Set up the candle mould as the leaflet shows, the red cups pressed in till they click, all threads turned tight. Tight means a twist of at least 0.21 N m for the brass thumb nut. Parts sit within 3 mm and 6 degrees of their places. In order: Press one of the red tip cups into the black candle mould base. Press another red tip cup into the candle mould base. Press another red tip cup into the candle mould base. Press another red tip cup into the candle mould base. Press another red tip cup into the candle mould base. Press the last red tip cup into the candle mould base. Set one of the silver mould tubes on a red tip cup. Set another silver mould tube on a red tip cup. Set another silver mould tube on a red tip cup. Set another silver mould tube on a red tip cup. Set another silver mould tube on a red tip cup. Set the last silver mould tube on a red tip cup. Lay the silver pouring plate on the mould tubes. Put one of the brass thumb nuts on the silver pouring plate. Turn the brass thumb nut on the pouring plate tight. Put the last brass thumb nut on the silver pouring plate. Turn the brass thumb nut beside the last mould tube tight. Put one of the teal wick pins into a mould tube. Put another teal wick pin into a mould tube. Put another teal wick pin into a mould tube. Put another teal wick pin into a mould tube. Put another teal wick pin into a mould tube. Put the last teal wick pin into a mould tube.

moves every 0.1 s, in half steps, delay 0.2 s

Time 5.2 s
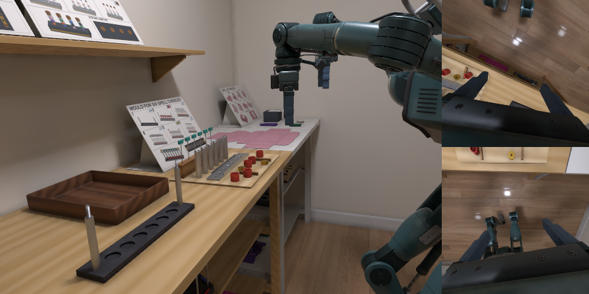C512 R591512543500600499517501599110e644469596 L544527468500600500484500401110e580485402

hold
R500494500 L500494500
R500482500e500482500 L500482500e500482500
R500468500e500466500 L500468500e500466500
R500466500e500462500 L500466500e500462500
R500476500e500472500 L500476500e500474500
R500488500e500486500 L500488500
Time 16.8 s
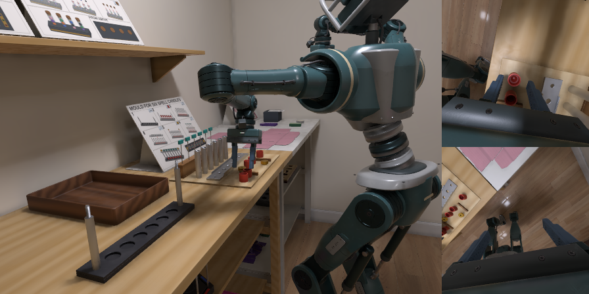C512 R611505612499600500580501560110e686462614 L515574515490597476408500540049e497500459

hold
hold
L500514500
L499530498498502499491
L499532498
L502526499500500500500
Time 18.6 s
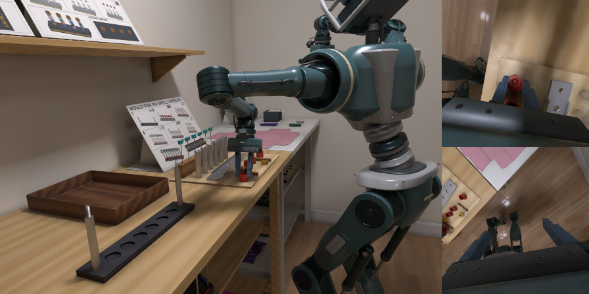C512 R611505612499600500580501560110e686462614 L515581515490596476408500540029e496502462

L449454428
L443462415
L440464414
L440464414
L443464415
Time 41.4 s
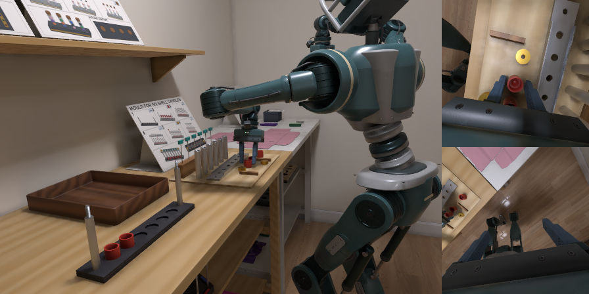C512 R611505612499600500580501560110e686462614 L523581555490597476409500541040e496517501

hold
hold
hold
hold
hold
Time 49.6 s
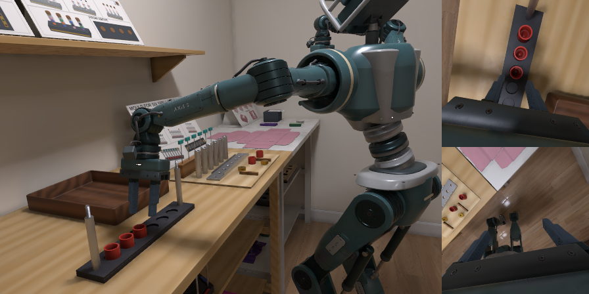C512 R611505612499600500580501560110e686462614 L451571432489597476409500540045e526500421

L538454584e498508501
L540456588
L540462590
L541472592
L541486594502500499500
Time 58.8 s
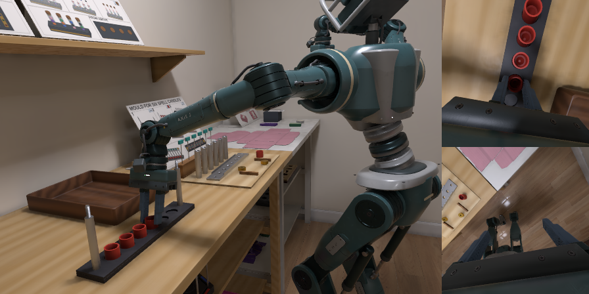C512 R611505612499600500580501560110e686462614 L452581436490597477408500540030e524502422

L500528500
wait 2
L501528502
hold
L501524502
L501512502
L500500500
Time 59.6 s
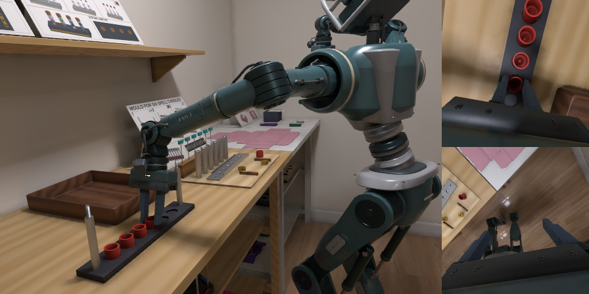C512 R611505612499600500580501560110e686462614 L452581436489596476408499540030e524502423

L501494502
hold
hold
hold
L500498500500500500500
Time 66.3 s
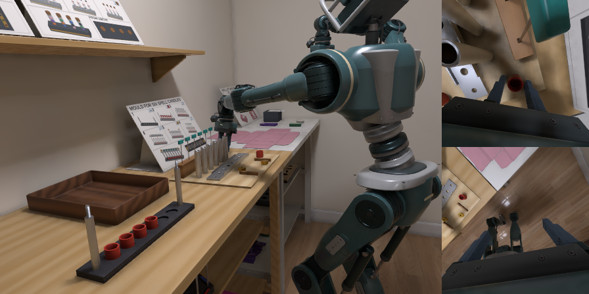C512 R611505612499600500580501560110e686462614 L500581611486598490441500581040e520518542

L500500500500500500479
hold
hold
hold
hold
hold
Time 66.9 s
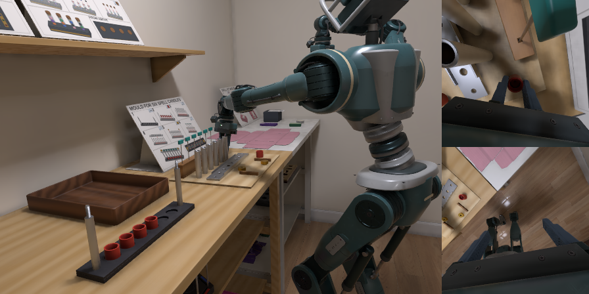C512 R611505612499600500580501560110e686462614 L500581611486598490441500581030e520519542

L499468498
L498432494500498500500
L495410483500496500500e468454478
L494404473500494500500e463450474
L490400467500492500500
L489402464500492500500
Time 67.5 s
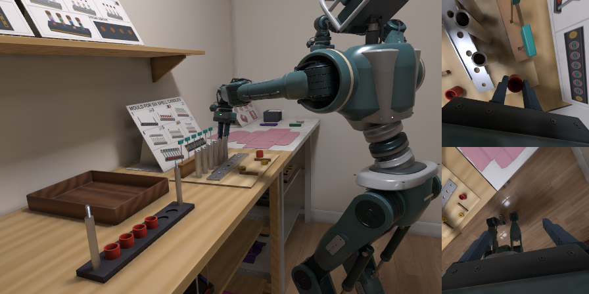C512 R611505612499600500580501560110e686462614 L500566608486598490440500580030e516513540

L487412450499492498500
L481428432499492498500
L476460415500492500500e450470425
L473486404498492501500e450476404
L473498397498492499500e456480398
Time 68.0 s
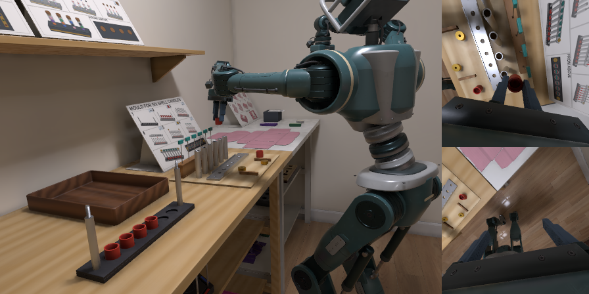C512 R611505612499600500580501560110e686462614 L496543594487599489434499575030e506502527

L472502396499492498500e463492400
L472502396499490498500e471498400
L470504396498492499500
L471502398498492499500
L472502396500492500500
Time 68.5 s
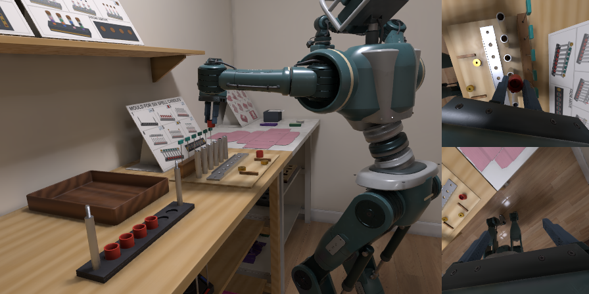C512 R611505612499600500580501560110e686462614 L488542565488599488428499569030e494498500

L472502396500492500500
L471500398500492500500
L471500400498492499500
L473500397498492499500
L473500397500492500500
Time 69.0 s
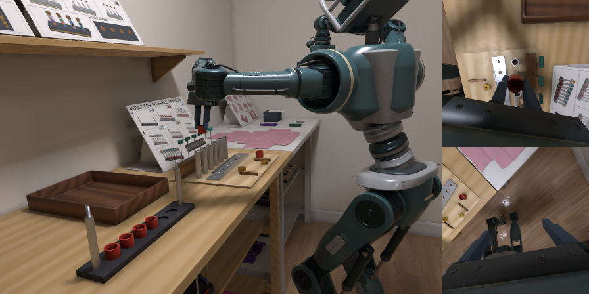C512 R611505612499600500580501560110e686462614 L481542536489599487423499564030e494500472

L470500396500492500500
L471500400498492501500
L473500397498492501500
L473500397500492500500
L471500398500492500500
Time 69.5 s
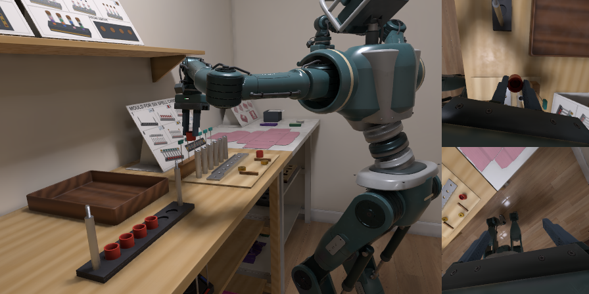C512 R611505612499600500580501560110e686462614 L473542508490599486418500558030e502503448

L471500398498492501500
L471500398498492501500
L471500398500492500500
Re498500501 L473504397500492500500e541510462
L475520403498492501500e538514467
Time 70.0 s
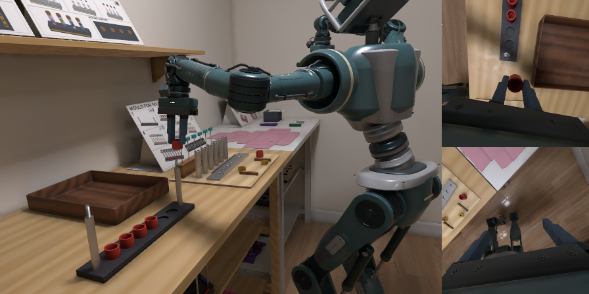C512 R611505612499600500580501560110e686462614 L465542479491599485414500551030e515504430

L475540411498492501500
L480564427500492500500
L484580442500492500500
L487584452500494500500
L490584459500494500500
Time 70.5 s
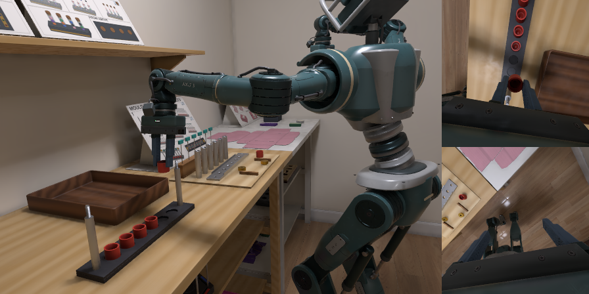C512 R611505612499600500580501560110e686462614 L459554455493599485410500544030e525506422

L491572471e504506499
L495556483501498502500e502510499
L498538492
L501524498
L501512502
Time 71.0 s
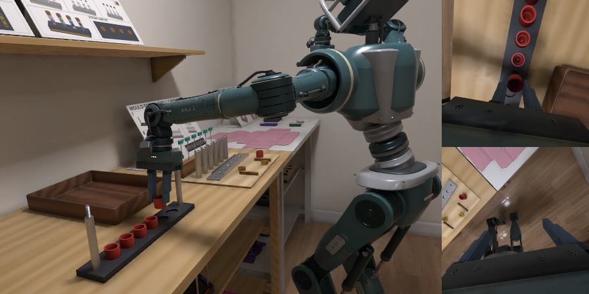C512 R610505612499600500580501560110e686462614 L457573446493599485409500541030e527507421

hold
hold
hold
L502516499
L504530499
L502524499
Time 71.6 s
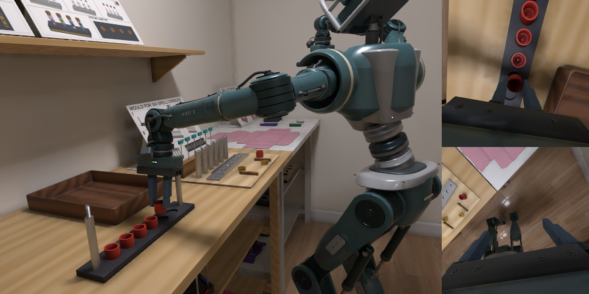C512 R611505612499600500580501560110e686462614 L457575446493599485409500541030e526507421

L500514500
L501510502
L501508502
L500510500
L500516500
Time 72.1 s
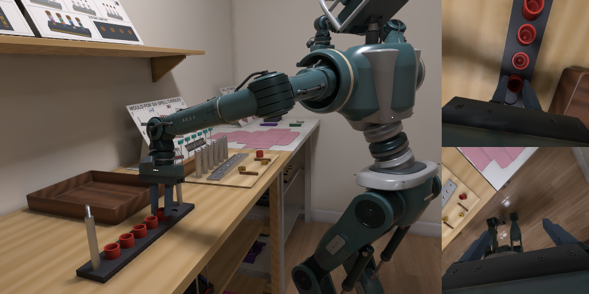C512 R611505612499600500580501560110e686462614 L457581446493599484409500541030e526507421

L500522500
L500528500
L500530500
L500528500501500498500
hold
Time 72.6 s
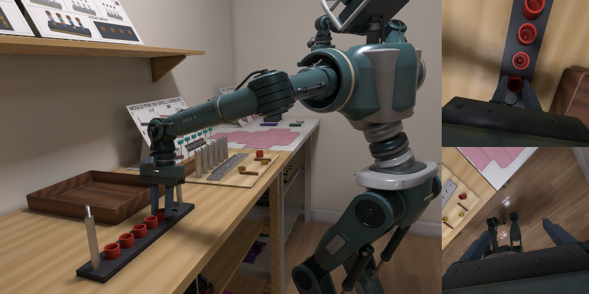C512 R611505612499600500580501560110e686462614 L457581446492598484409499541030e525506422

hold
L500512500
L502500499
L502496499
L502494499
hold
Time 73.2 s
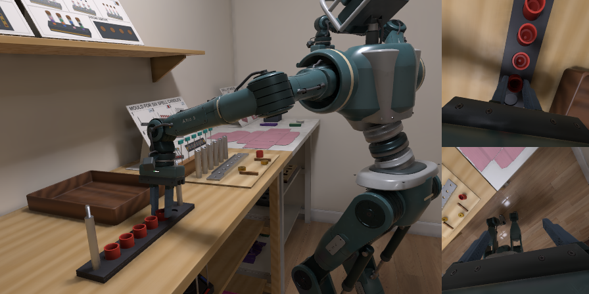C512 R610505612499600500580501560110e686462614 L457581446492598484409499541030e526506421

hold
L500498500500500500500
hold
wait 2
L500500500
hold
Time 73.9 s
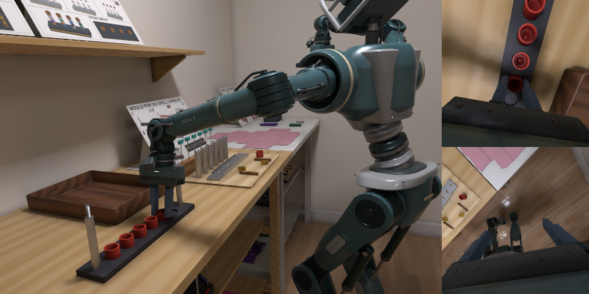C512 R611505612499600500580501560110e686462614 L457581446492598484409499540030e526506421

hold
hold
L500500500500500500510
L500500500500500500507
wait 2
L501492502500500500511
L504462507501500498500
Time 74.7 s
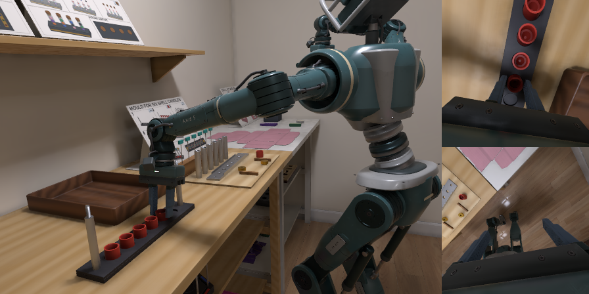C512 R611505612499600500580501560110e686462614 L457581446492598484409499540037e526506421

L512432517
L525420540504500499500
L535422558508500498500
L538422568509500495500e500504500
L538426570507500496500e490508507
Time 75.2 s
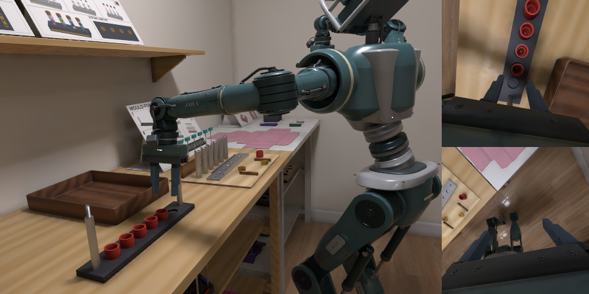C512 R611505612499600500580501560110e686462614 L461567453493599487409499541048e528505420

L542436575507500496500e485508511
L546450582509500495500
L548474590509500495500
L551498593509500495500
L554512594509498495500
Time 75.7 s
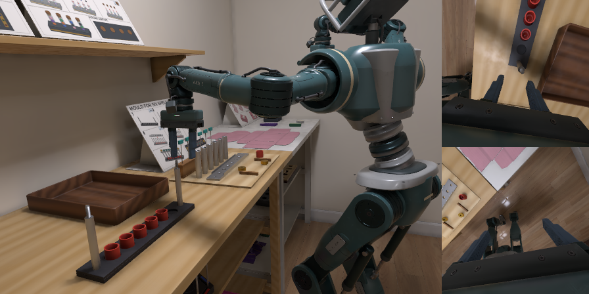C512 R611505612499600500580501560110e686462614 L473549474497600494409499541048e525506422

L554516594507500496500
L555518596509500495500
L554518594509500495500
L554518594509500495500
L555518596509500495500
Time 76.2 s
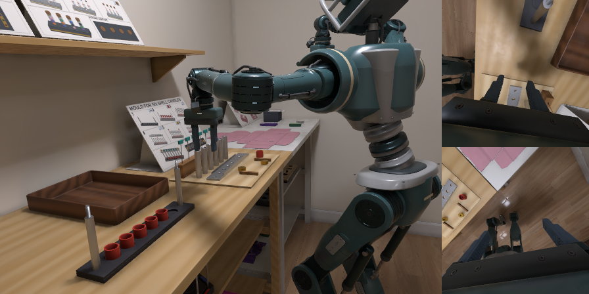C512 R611505612499600500580501560110e686462614 L487553500501600502408500540048e517505429

L554518594509500495500
L554518594510500497500
L552518595510500497500
Re502500499 L552518595509500495500e461496579
L555516596509500495500
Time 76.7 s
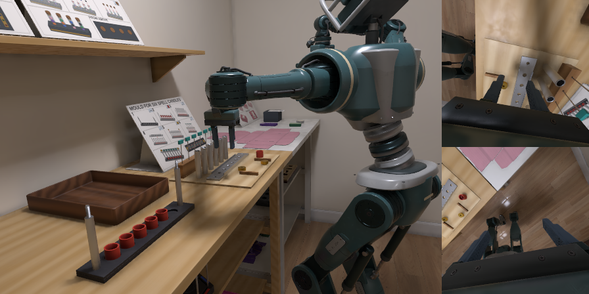C512 R611505612499600500580501560110e686462614 L502558527504599509408500540048e504504444

L554514594510500497500
L554518594510500497500
L552518595509500495503
L552516595509500495500
L554516594510500497500e496508595
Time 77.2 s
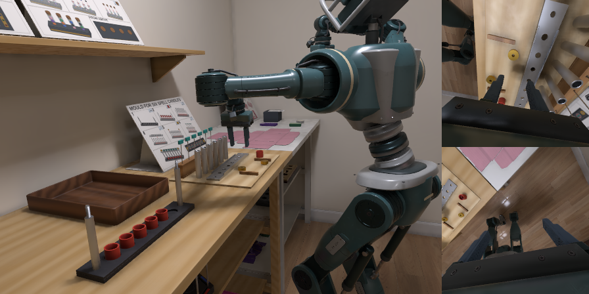C512 R611505612499600500580501560110e686461614 L517562554508598517408500540048e494504469

L554518594510500497500e503508597
L551518593510500497500e510510595
L549516592510500497500e515512590
L545516580507500496500
L535524560505500496500
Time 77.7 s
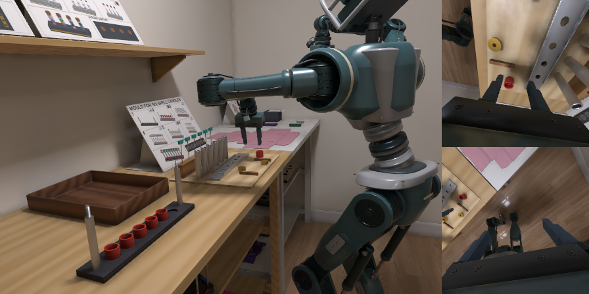C512 R610504612499600500580501560110e686461614 L532567580511596525408500540051e494507496

L521528540
L510528518
L501520504502500501500
L499510498
hold
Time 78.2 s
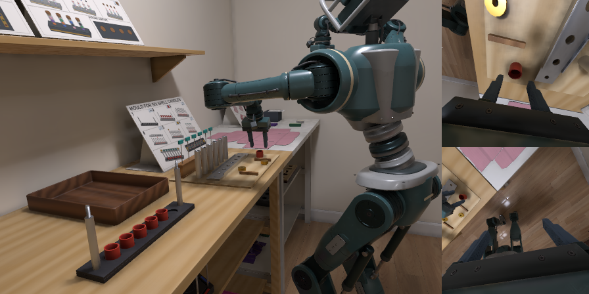C512 R610505612499600500580501560110e686462614 L539574592513595527408501540051e498511511

hold
L500502500500500500497
L501514498
L503526495
L503528495500500500493
L499524498
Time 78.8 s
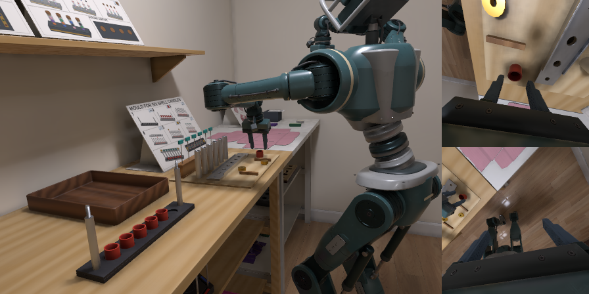C512 R611505612499600500580501560110e686462614 L539576592512595528408500540048e498513510

L500514500
hold
hold
L500498500500500500479
hold
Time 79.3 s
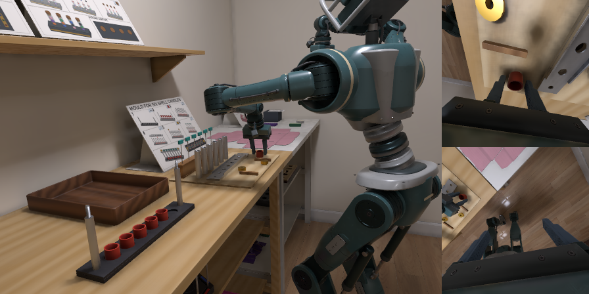C512 R611505612499600500580501560110e686462614 L539581591512595528408500540041e498515510

hold
hold
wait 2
L496468495
L489438485e490468480
L474438456e479462446
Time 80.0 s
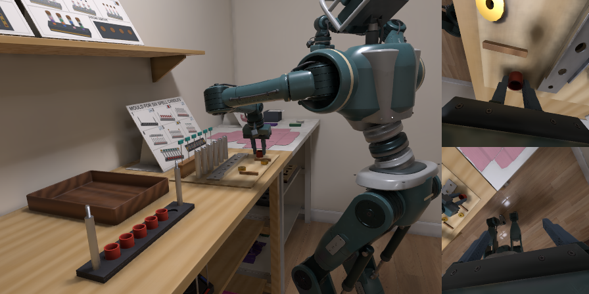C512 R611505612499600500580501560110e686462614 L539581591512595528408500540030e498515510

L459454427e476470413
L450466413
L448472411
L447476409
L448474411
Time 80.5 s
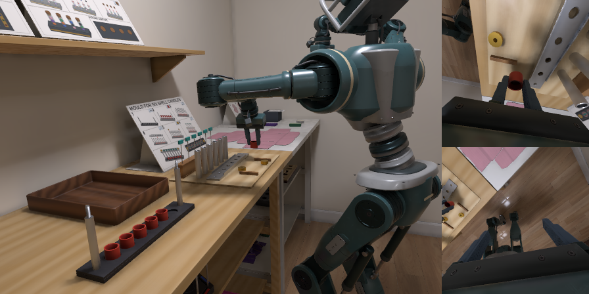C512 R610504612499600500580501560110e686461614 L531567577512595529408500540030e493507493

L447474409
L446474412
L446476412
L447474409
L447474409
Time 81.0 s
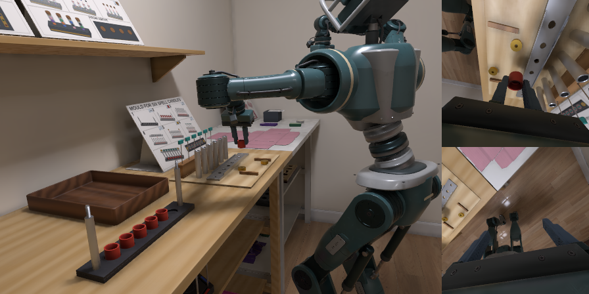C512 R611505612499600500580501560110e686462614 L516560552512595529408500540030e496505462

L448474411
L446476412
L445476410
Re502500499 L447474409e548508446
L448474411e545512455
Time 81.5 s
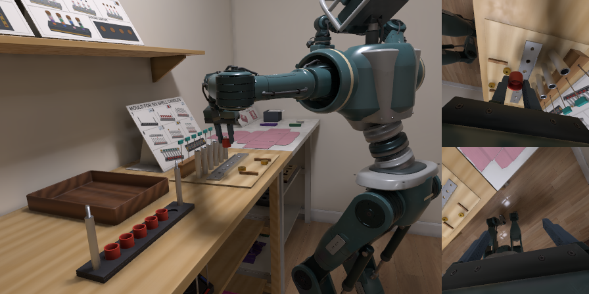C512 R611505612499600500580501560110e686462614 L501552526512595529408500540030e509504437

L448476411e541510462
L446476412
L445474410498500501500
L447474409
L447476409
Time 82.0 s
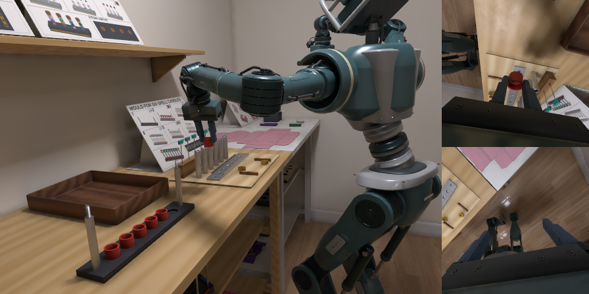C512 R611505612499600500580501560110e686462614 L487545501512595529408500540030e522506424

L446478412e510502493
L445484410e505504496
L445496408e500502500
L449516415e500498500
L456538426e500498500
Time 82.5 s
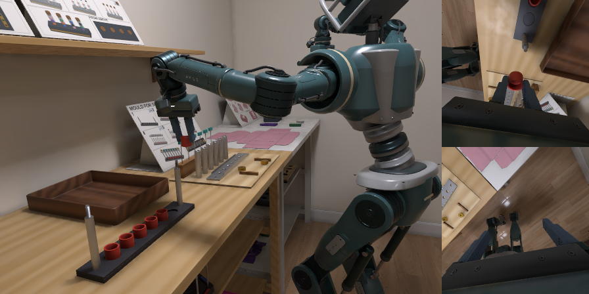C512 R611505612499600500580501560110e686462614 L472539476513595529409500540030e527506421

L471570452e500504500
L487596477498500501500e505506496
L493602490e502508499
L496598493
L497580497
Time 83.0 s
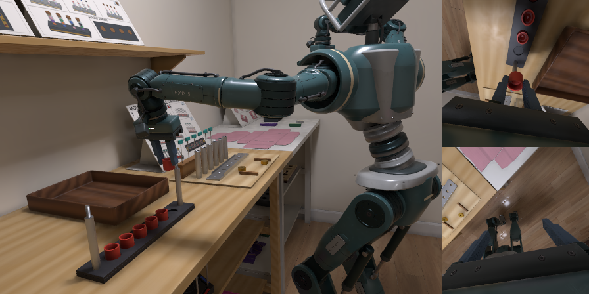C512 R611505612499600500580501560110e686462614 L463553459513595529409500540030e527507420

L499562496
L499542498500500500500
L500524500
L500512500
hold
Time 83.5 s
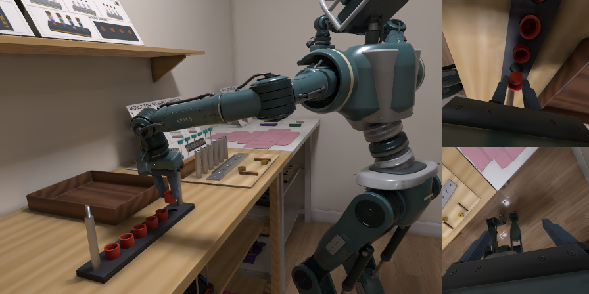C512 R611505612499600500580501560110e686461614 L462573458513595528408500540030e526508421

hold
hold
L502516499
L501530498
L501526498
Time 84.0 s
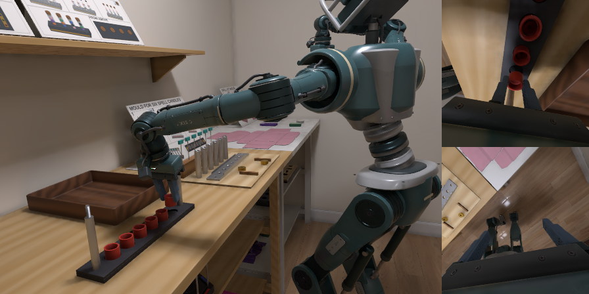C512 R611505612499600500580501560110e686461614 L462575458512595528408500540030e526508421

L500514500
L501508502
L500508500
L500512500
L500516500
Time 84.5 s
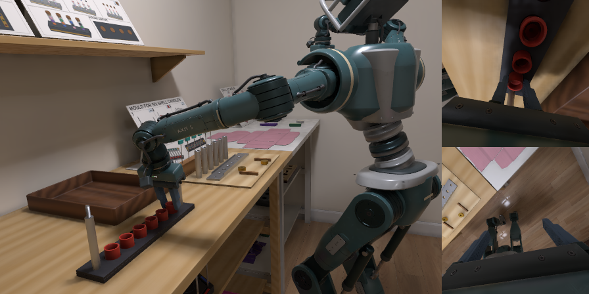C512 R611505612499600500580501560110e686461614 L462581458512595528408500540030e525508422

L500522500
L502528499
L502528499
hold
hold
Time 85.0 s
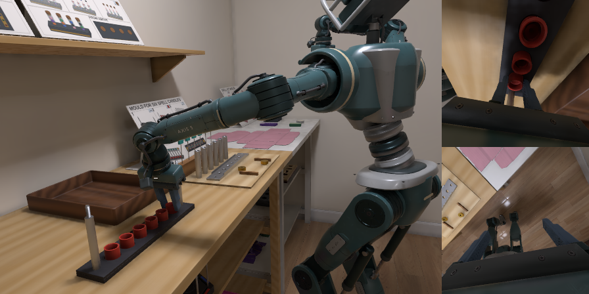C512 R611505612499600500580501560110e686461614 L462581458512595529408499540030e525508422

L502512499
L502498499
L500494500
L500492500
hold
hold
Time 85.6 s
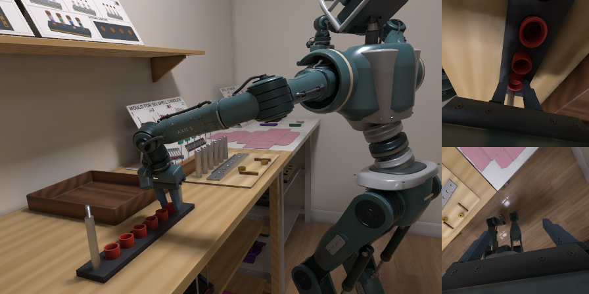C512 R610505612499600500580501560110e686462614 L462581458512595529408500540030e525508422

L500498500500500500500
hold
hold
hold
L500500500
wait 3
L500500500500500500510
L500500500500500500507
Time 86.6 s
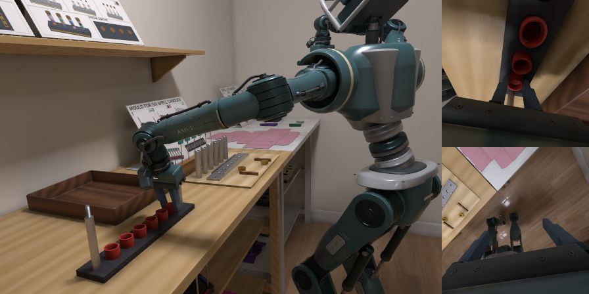C512 R611505612499600500580501560110e686461614 L462581458512595529408500540030e525508422

hold
hold
L500492500500500500504
L500462500499500498500
L502430499498500499505
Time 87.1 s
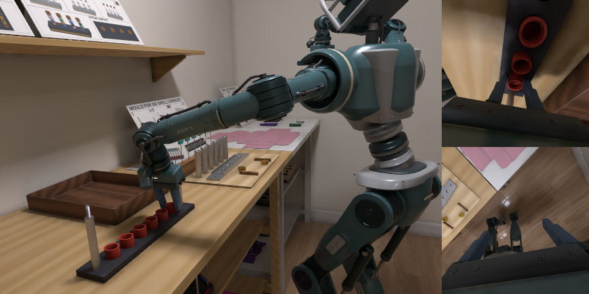C512 R611505612499600500580501560110e686461614 L462581458512595529408500540037e525508422

L501412502496500501500
L499402504496500501500
L500400506494500502500
L502400512492500502500e495498504
L507408529492500502500
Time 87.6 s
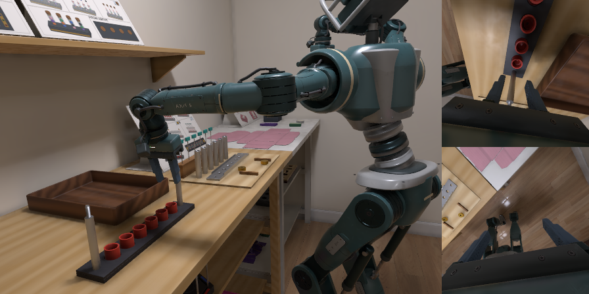C512 R611505612499600500580501560110e686461614 L462559458512596526408500540042e527506420

L509420551493500504500
L513442571493500504500
L518460586492500502500
L520474594492500502500
L522484598492502502500
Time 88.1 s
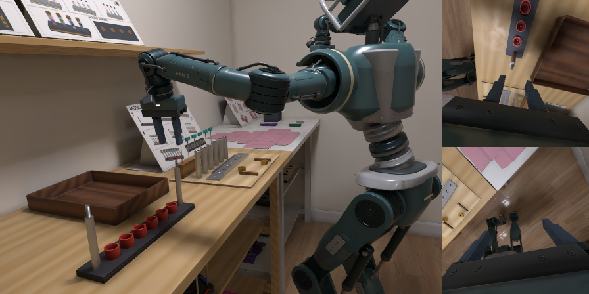C512 R611505612499600500580501560110e686461614 L465538471508598519408500540042e524504423

L522492598492502502500
L522498598493500504500
L522500598495500504500
L522502598494500502500
L521502596492500502500
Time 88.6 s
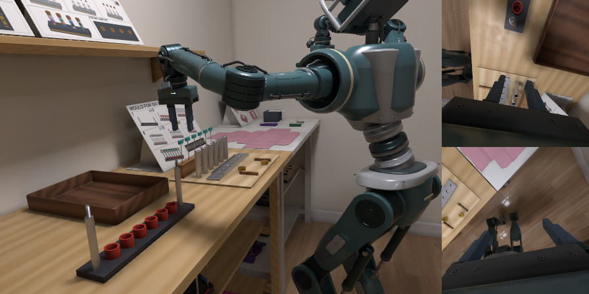C512 R611505612499600500580501560110e686461614 L471535498505599511409500540042e512503433

L521504596493500504500
L519520590495500504500
L516540579495500504500
L513562555493500504500e481504541
L507574529495500504500e490506522
